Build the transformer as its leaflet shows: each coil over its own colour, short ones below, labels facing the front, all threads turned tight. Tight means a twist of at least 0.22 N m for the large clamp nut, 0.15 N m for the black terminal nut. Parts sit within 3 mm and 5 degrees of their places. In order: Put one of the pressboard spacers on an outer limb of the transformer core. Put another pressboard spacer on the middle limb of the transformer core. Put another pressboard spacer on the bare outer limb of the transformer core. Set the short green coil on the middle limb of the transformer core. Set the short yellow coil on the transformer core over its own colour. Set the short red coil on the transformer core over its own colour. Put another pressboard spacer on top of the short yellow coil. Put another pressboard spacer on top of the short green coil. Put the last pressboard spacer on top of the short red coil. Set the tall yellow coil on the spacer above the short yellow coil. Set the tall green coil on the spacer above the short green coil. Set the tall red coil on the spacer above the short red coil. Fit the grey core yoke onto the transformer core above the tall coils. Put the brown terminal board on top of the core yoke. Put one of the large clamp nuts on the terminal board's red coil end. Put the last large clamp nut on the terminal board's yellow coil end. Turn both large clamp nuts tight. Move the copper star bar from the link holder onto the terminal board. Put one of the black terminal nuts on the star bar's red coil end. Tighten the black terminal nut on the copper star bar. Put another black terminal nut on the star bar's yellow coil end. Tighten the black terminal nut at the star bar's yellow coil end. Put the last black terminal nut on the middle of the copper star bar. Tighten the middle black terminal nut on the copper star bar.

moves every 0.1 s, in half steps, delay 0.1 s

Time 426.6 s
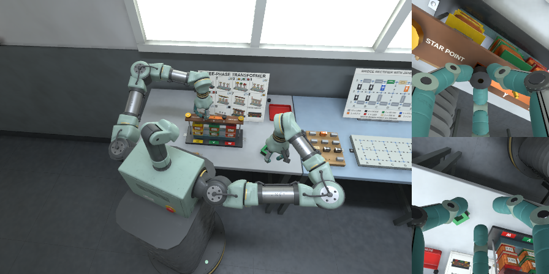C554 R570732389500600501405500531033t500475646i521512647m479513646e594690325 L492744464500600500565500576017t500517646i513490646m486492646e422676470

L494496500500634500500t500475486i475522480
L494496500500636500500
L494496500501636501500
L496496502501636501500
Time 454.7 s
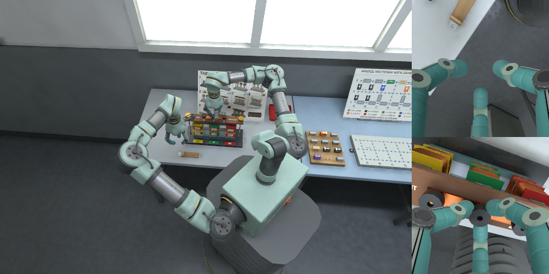C554 R506743463500600500591500458018t500483646i515507646m485509646e576688471 L462731415499600500586500448033t500525647i521488647m479488646e437665349

R501496492500634500500e491530505
R500496494500634500500e490530504
R499496493500632500500
R499496493500632500500
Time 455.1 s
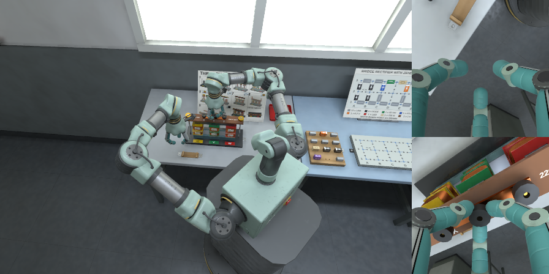C554 R506743463500600500528500404018t500483646i514508646m484508646e576693472 L462731415499600500586501448033t500525647i521488647m479488646e437665349

R498496495500634500500
R498496495500634500500
R498496495500634500500
R497496497500632500500
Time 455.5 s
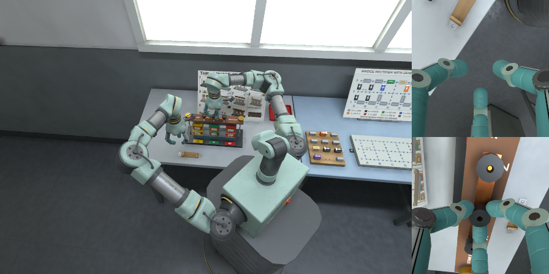C554 R506743462500600501445500416018t500483646i514508646m484508646e575698472 L462731415499600500586501448033t500525647i521488647m479488646e437665349

R497496497500632500500t500510495i488496494m511492494
R499496497502634501500t500503498i496499498m504497498
R498496499502626501500t500499500i501500500m499500500
R498496499500586500500t500498500i502501500m498501500
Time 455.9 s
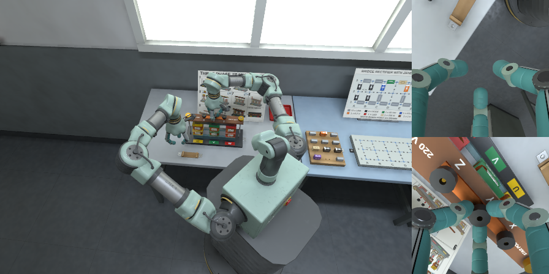C554 R506743462500600501401500486019t500483646i514508646m484508646e573703473 L462731415499600500586501448033t500525647i521488647m479488646e437665349

R501496498500540500500t500497500i502502500m497501500
Rt500497500i502503500m497502500
Rm498501500
R501498498500500500500t500498500i502502500
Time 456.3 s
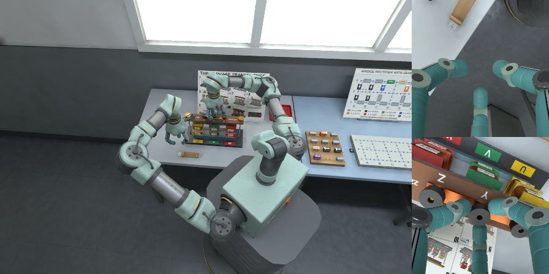C554 R506743462501600501403500524025t500479647i517509646m481510646e572705473 L462731415499600500586500448033t500525647i521488647m479488646e437665349

R499498497500492500500i502501500m500501500
R500498496500452500500t500499500
R500496496500406500500i501501500
R502496496500376500500
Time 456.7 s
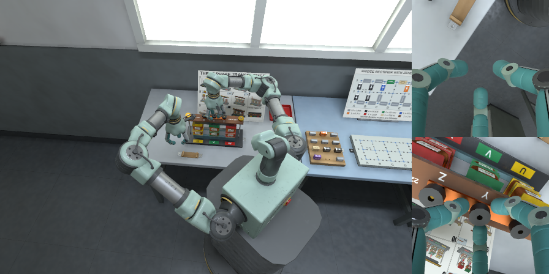C554 R506743463501600501401500515029t500477647i519511646m480511646e572704473 L462731415499600500586500448033t500525647i521488647m479488646e437665349

R502496496500366500500m499500500
R502498496500366500500
R502498496500366500500e501480498
R502498496500366500500
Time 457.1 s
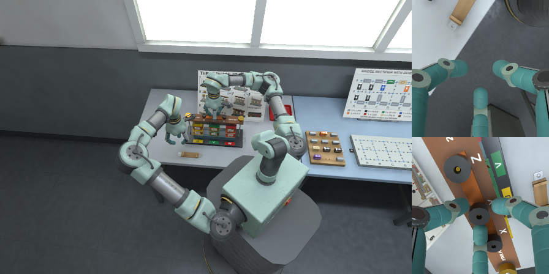C554 R506743462500600501422500438030t500477647i520512646m480511646e574699472 L462731415499600500586500448033t500525647i521488647m479488646e437665349

R502496496500364500500
R503496497500364500500
R502496496500364500500
R501498498500364500500
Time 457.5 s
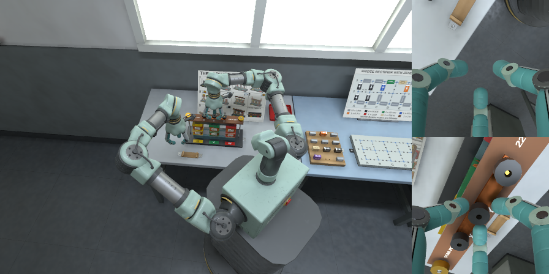C554 R506743462500600500497500400030t500477647i520512646m480511646e575694472 L462731415499600500586500448033t500525647i521488647m479488646e437665350

R501498498500364500500
R501496498500366500500
R501496498500366500500
R501496498500366500500
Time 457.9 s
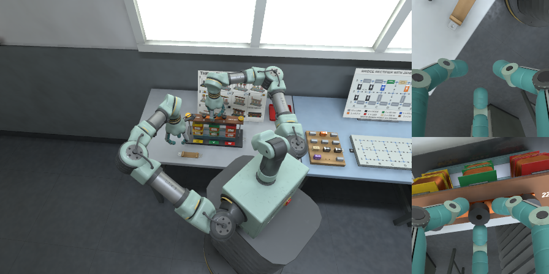C554 R506743462500600500575500434030t500477647i520512646m480511646e576690471 L462731415499600500586500448033t500525647i521488647m479488646e437665350

R501496498500364500500
R501498498500364500500
R501498498502364501500
R501498498500366500500
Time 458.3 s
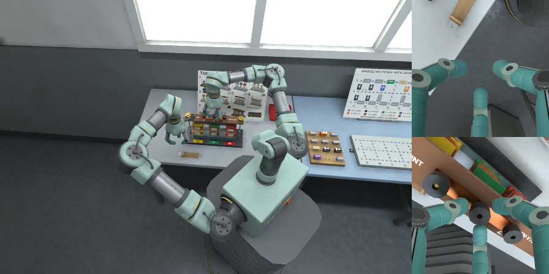C554 R506743463501600500599500515030t500477647i520512646m480511646e576686470 L462731415499600500586500448033t500525647i521488647m479488646e437665350

R499496497500366500500
R499496497500366500500
R499496497500364500500
R501498498500364500500
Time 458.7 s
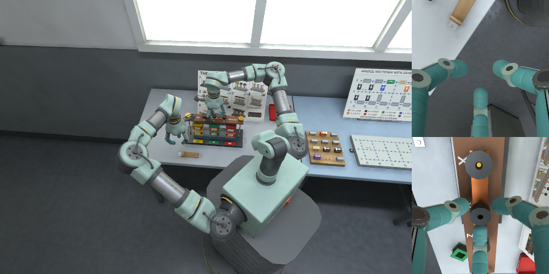C554 R506743463500600500553500585030t500477647i520512646m480511646e576682469 L462731415499600500586500448033t500525647i521488647m479488646e437665350

R499498497500364500500t500504500i497498500m503499500
R499496497500366500500t500505500i496498500m508496500
R500496496500372500500t500505500i496498500
R500496496500412500500t500505500i496497500m504498500
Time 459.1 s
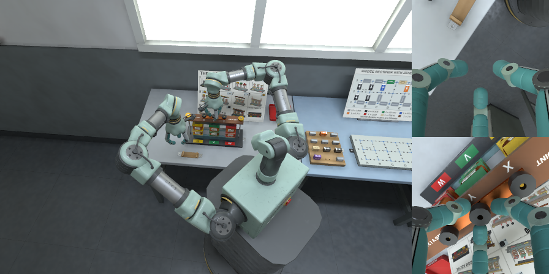C554 R506743463500600500469500595025t500480647i518511646m482510646e576680469 L462731415499600500586500448033t500525647i521488647m479488646e437665350

R500496496500466500500t500501500i496497500m499501500
R501498498500540500500t500504498i496497498m506498497
R501498498500596500500t500508496i491494495m513494494
R503498499500628500500t500510496i489494494m515492493
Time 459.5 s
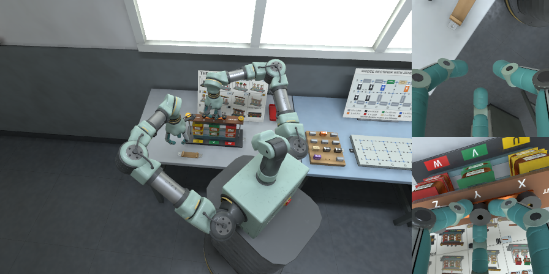C554 R506743462500600500443500582021t500482647i516509647m483509647e576679468 L462731415499600500586501448033t500525647i521488647m479488646e437665350

R503498499500636500500t500509496i488495494m513491493
R501498498500638500500t500511495i486494492m513490492
R502498496500640500500t500512494i484494491m515489491
R502496496500640500500t500513494i483494491
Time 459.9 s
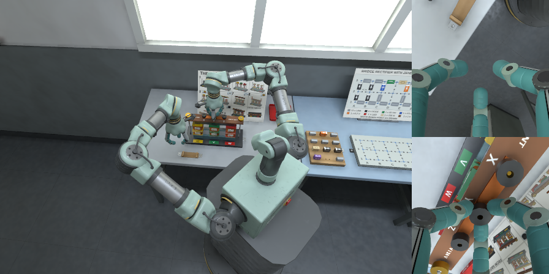C554 R506743463500600500523500597018t500483647i516508646m486509646e576681469 L462731415499600500586500448033t500525647i521488647m479488646e437665350

R503496497500638500500
R503496497500638500500t500512494m515489491
R502496494502638501500
R502496494503640499500e493526506
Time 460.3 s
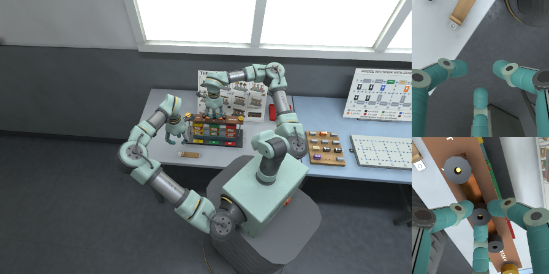C554 R506743463500600499590500543018t500483646i515509646m486509646e577684470 L462731415499600500586500448033t500525647i521488647m479488646e437665349

R502496494500640500500
R502496494500638500500
R502496494500638500500
R500496494500638500500
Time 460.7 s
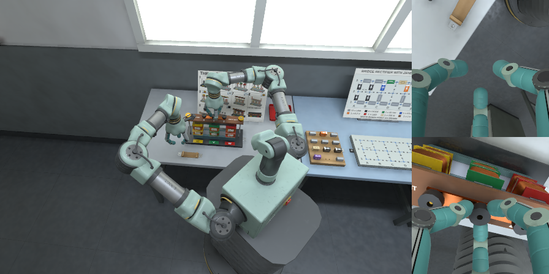C554 R506743463500600500590500456018t500483646i515508646m485508646e576689471 L462731415499600500586500448033t500525647i521488647m479488646e437665349

R500496494500638500500
R500496496500638500500
R500498496500638500500
R500496496500640500500
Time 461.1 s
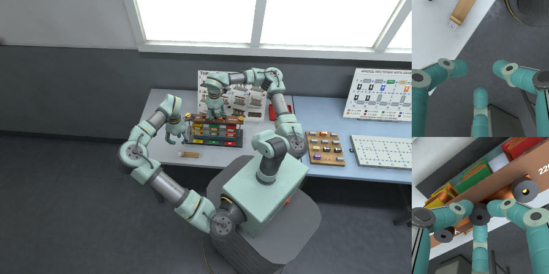C554 R506743462500600500523500403018t500483646i515508646m485508646e576693472 L462731415499600500586500448033t500525647i521488647m479488646e437665349

R500496496500640500500i484495492m515488491
R500496496500638500500
R500496496500638500500
R499496497500638500500
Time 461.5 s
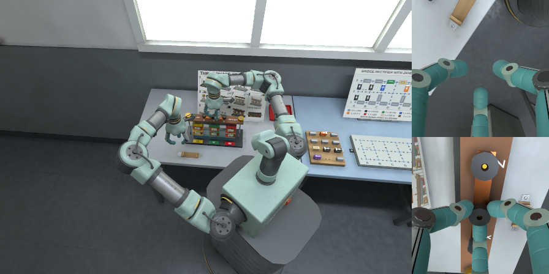C554 R506743462500600500438500421018t500483646i514509646m485508647e575698472 L462731415499600500586500448033t500525647i521488647m479488646e437665349

R499496497500638500500t500510495i489495494m512492493
R499498497500638500500t500503499i496498498m504497498
R501498498500630500500t500499500i501500500m500501500
R501496498500590500500t500498500i502501500m499501500
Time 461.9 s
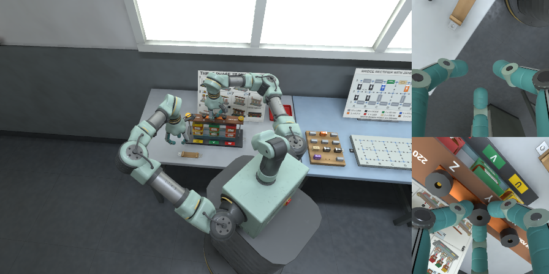C554 R506743462500600501400500498019t500482646i514509646m484508647e573703473 L462731415499600500586501448033t500525647i521488647m479488646e437665349

R501498498t500497500i502502500m497501500
R501498498500512500500t500496500i503502500m496501500
Ri502502500
Ri502501500
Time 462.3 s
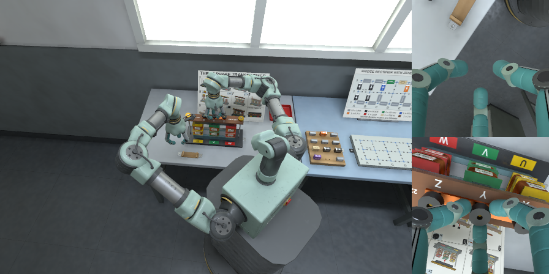C554 R506743463500600500407500537025t500479647i517511646m481510647e572705473 L462731415499600500586500448033t500525647i521488647m479488646e437665349

R502498496500490500500m499501500
R500498496500450500500i502500501
R500496496502404501500
R499496497502372501500i501500500e503476499
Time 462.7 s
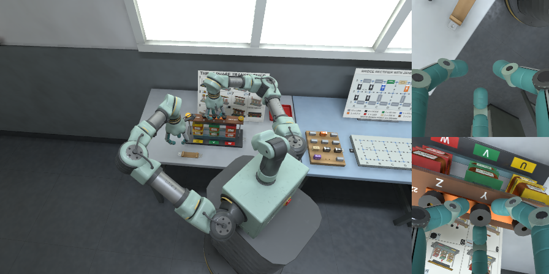C554 R506743462500600500404500528030t500477647i519512646m479511647e572705473 L462731415499600500586500448033t500525647i521488647m479488646e437665350

R502496496500364500500
R502496496501362498500
R502496496500362500500
R502498496500362500500
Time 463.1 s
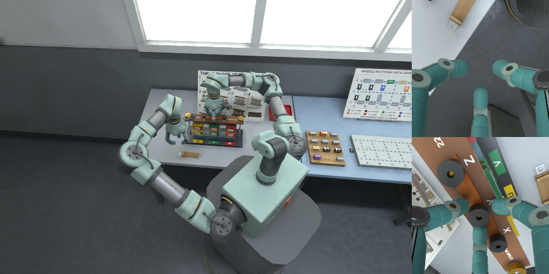C554 R506743462500600501415500447030t500477647i520512646m479511647e574700473 L462731415499600500586500448033t500525647i521488647m479488646e437665349

R502498496500362500500
R502498496500362500500
R502496496500362500500
R501496498500362500500
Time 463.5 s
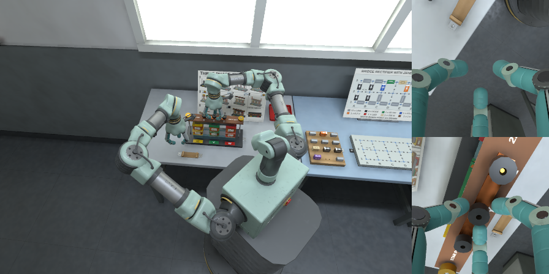C554 R506743462500600500488500401030t500477647i520512646m479511647e575694472 L462731415499600500586500448033t500525647i521488647m479488646e437665349

R503496499500362500500
R503498499500362500500
R501496498500362500500
R501496498500362500500
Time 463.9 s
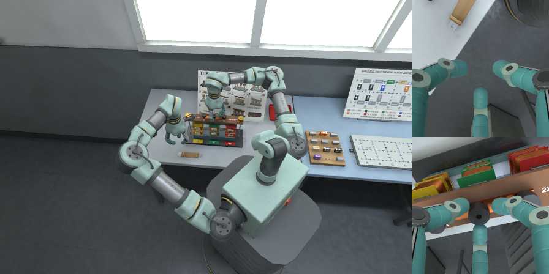C554 R506743462500600500570500428030t500477647i520512646m479511647e576690471 L462731415499600500586500448033t500525647i521488647m479488646e437665349

R499496497502360501500
R501498498500360500500
R501498498500362500500
R501496498500362500500
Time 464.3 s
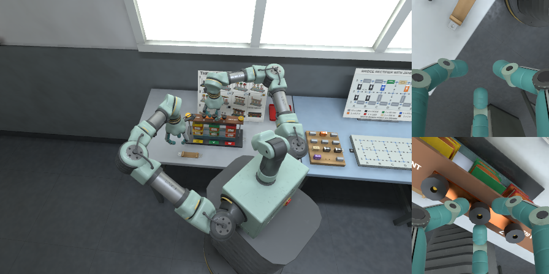C554 R506743462500600500600500510030t500477647i520512646m479511647e576686470 L462731415499600500586500448033t500525647i521488647m479488646e437665350

R499496497500362500500
R499498497500362500500
R499498497500362500500
R501498498500362500500
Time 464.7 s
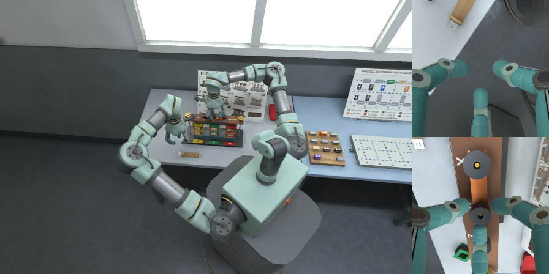C554 R506743463501600500555500583030t500477647i520512646m479511647e576682469 L462731415499600500586500448033t500525647i521488647m479488646e437665349

R499496497500362500500t500504500i497498500m505498499
R499496497500362500500t500505500i496498500
R499496497500370500500t500505500i496498500m505497500
R500496496500410500500t500505500i496498500m504498500
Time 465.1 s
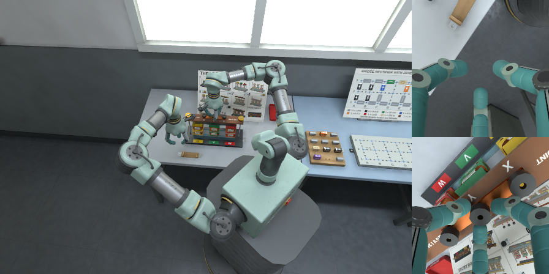C554 R506743463501600500470500595025t500480647i518511646m482510647e576679468 L462731415499600500586500448033t500525647i521488647m479488646e437665349

R502496496500464500500t500500499i496497500m504498500
R501498498500538500500t500505498i495497498m506497497
R501498498500594500500t500514493i485490490m518490489
R501498498500626500500t500523488i474485482m527484481
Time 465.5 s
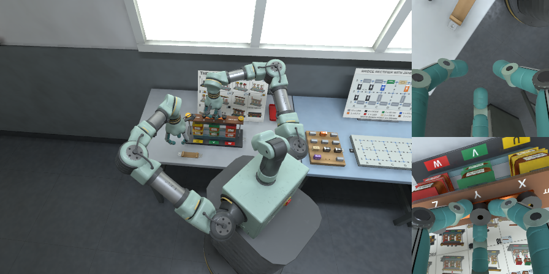C554 R506743463500600500443500582021t500482647i516509647m484509647e576679468 L462731415499600500586500448033t500525647i521488647m479488646e437665349

R503498499500634500500t500524486i471485479m529483478
R503496497502636501500
R503496497502636501500i471487480m527482479
R503496497500638500500i471488480
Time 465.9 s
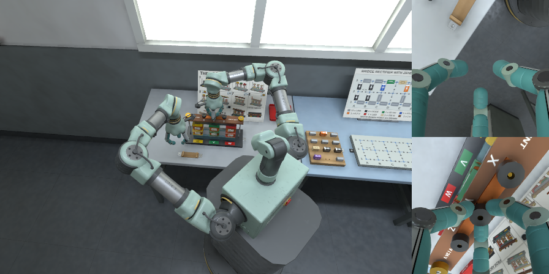C554 R506743463500600500522500598017t500484646i515507646m486509646e576681469 L462731415499600500586500448033t500525647i521488647m479488646e437665349

R503496497500638500500t500522487m527481479
R503496497500638500500
R504496495500636500500
R504496495500636500500
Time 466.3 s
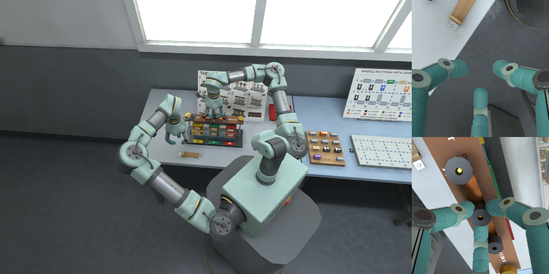C554 R506744463500600500589500545017t500484646i515507646m486509646e576684470 L462731415499600500586500448033t500525647i521488647m479488646e437665349

R504496495500636500500e495528507
R502496494500636500500
R503496493500636500500i471489480m527481479
R503496493500636500500
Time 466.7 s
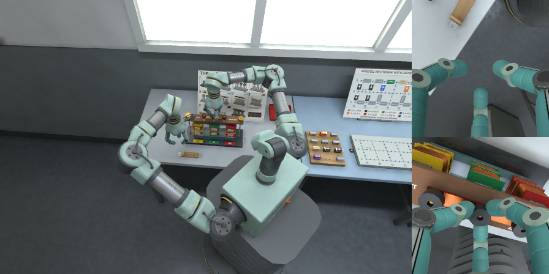C554 R506744463500600500592500460017t500484646i515507645m485509646e576688471 L462731415499600500586500448033t500525647i521488647m479488646e437665349

R501496492500636500500
R500496494500636500500
R499494493500636500500
R499494493500636500500
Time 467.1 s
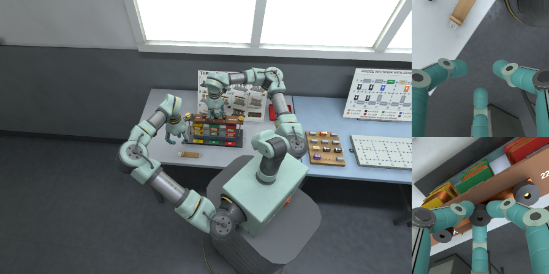C554 R506744463499600500528500404017t500484646i514508645m484508646e576693472 L462731415499600500586500448033t500525647i521488647m479488646e437665349

R498496495500634500500
R498496495500622500500
R498494495500608500500
R499494497500592500500
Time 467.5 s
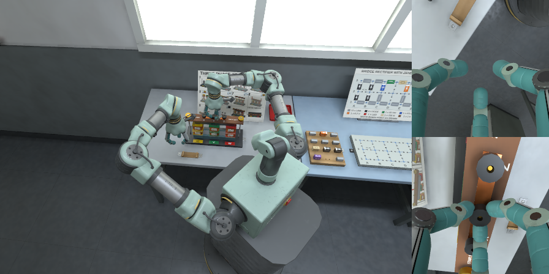C554 R506744462500600501446500416017t500484646i514508645m485509646e575697472 L462731415499600500586500448033t500525647i521488647m479488646e437665349

R499496497500578500500i471490481
R500496496500570500500m525478479
R500494496500568500500
R500496494500570500500i469490480m522476479
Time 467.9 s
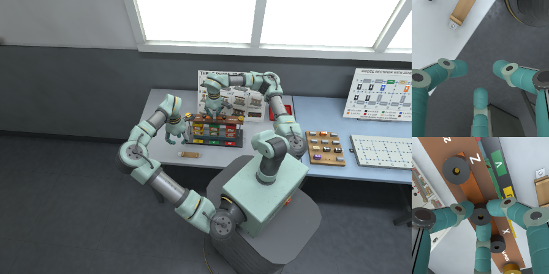C554 R506744463500600501411500455017t500484646i516507645m489511646e574700473 L462731415499600500586500449033t500525647i521488647m479488646e437665349

R500496496500570500500
R500494494500570500500i468492480m520474479
R500494496500570500500
R500494496500570500500i467495480m519471479
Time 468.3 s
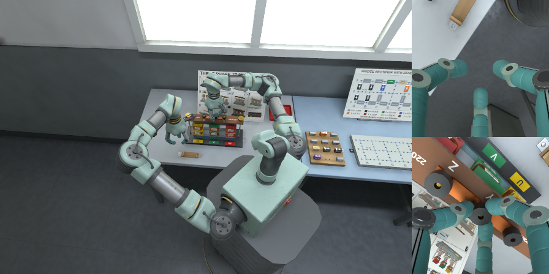C554 R506744463500600501400500497017t500483646i517505645m491513645e573702473 L462731415499600500586500448033t500525647i521488647m479488646e437665349

R500494496500566500500
R500494496502546501500t501524486i467497481m517468479
Rt501524486i470500483m517466478
Rt501524486i471502484m516465478
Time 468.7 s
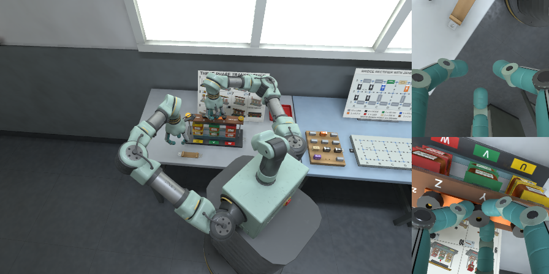C554 R506744462501600500406501535015t500483646i513502644m491515645e572705473 L462731415499600500586500449033t500525647i521488647m479488646e437665349

hold
Rt501524486i472503485m515463478
Rt501519490i478500489m513471484
Rt500507497i493500497m506491496
Rt500499500i501500500m499500500
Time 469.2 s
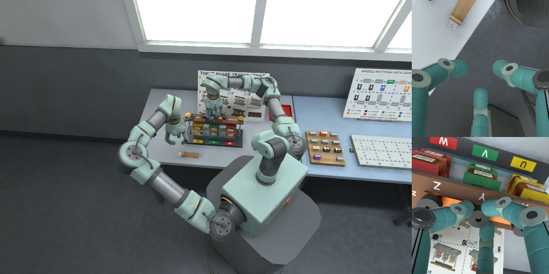C554 R506744462501600501407501537016t500483646i513502644m491515645e572705473 L462731415499600500586500448033t500525647i521488647m479488646e437665349

Rt500498500i501501500m498501500
R502496501t500497500i501502500m497500500
Rt500496500i501503500m496500500
Rt500493500i506508500m491501500
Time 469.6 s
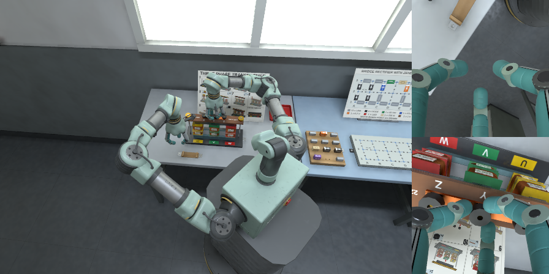C554 R506743462501600501407500538022t500480646i517503645m489517645e572705473 L462731415499600500586501448033t500525647i521488647m479488646e437665350

Ri507509501m490498501
Ri506509501m492497501
Ri502504501m495497501
hold
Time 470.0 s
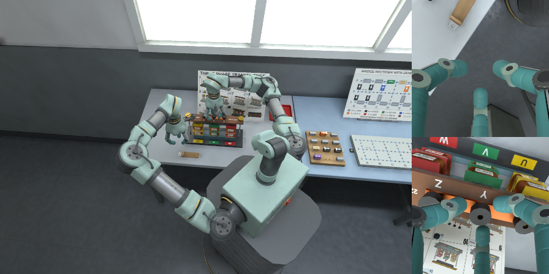C554 R506743463501600501407500538036t500474646i523512646m479515646e572705473 L462731415499600500586500448033t500525647i521488647m479488646e437665350

Rm499499500
R501496498500494500500
R499496497500458500500
R500496496500416500500
R500498496500388500500
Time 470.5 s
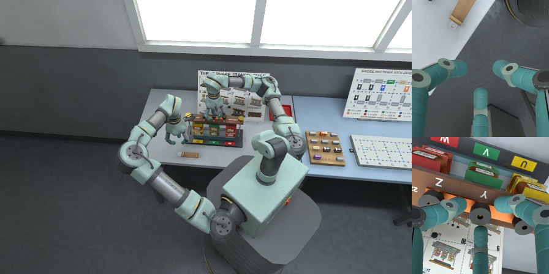C554 R506743463501600501405500530036t500474646i523513646m478514646e572704473 L462731415499600500586500448033t500525647i521488647m479488646e437665350

R502498496500380500500
R502498496500380500500
R502496496500380500500
R502498496500380500500
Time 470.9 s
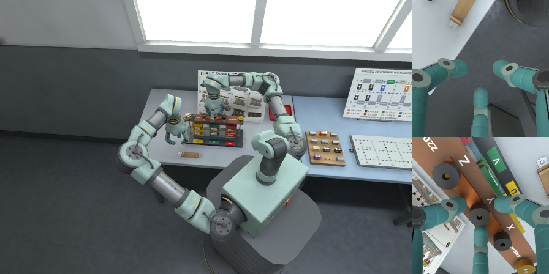C554 R506743462500600501409500458036t500474646i523513646m478513646e574699473 L462731415499600500586500448033t500525647i521488647m479488646e437665349

R502496496500378500500t500503500i497499500m503498500e501484498
R502498496501378498500t500511500i490495500m510494500
R502496496501386498500m510494500
R502498496500422500500t500501500i497499499m503498499
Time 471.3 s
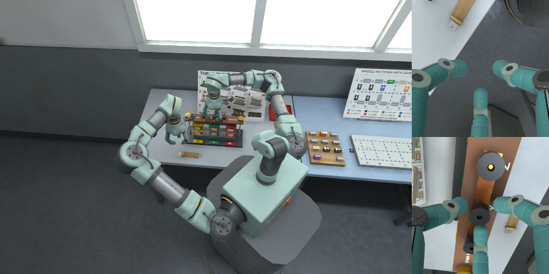C554 R506743462500600500466500406030t500478646i520512646m480512647e575696472 L462731415499600500586500448033t500525647i521488647m479488646e437665349

Rt500508495i490494494m511494493
Rt500517490i481489487m522489485
R502496496500502500500t500516492i482489489m520490488
R502494496500522500500t500517491i481489488m522489487
